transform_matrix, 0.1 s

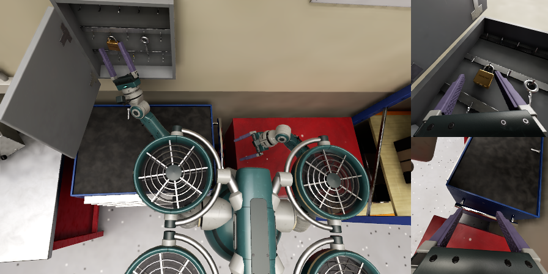R 305 -29 1099, -10 56 -82, 95 30 9, 80. L 530 487 1447, 63 38 68, -1 -87 49, 72. Camera 13 226 2138, 31 -9 -95, 3 -99 10
right matrix: -0.301 0.949 -0.099 0.305 0.768 0.303 0.564 -0.029 0.565 0.093 -0.820 1.099; gripper: 0.080
left matrix: -0.778 -0.005 0.628 0.530 0.310 -0.873 0.376 0.487 0.546 0.487 0.681 1.447; gripper: 0.072

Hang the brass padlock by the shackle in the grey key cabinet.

right matrix: -0.301 0.949 -0.099 0.305 0.768 0.303 0.564 -0.029 0.565 0.094 -0.820 1.099
left matrix: -0.777 -0.004 0.629 0.530 0.309 -0.874 0.376 0.487 0.548 0.486 0.680 1.447
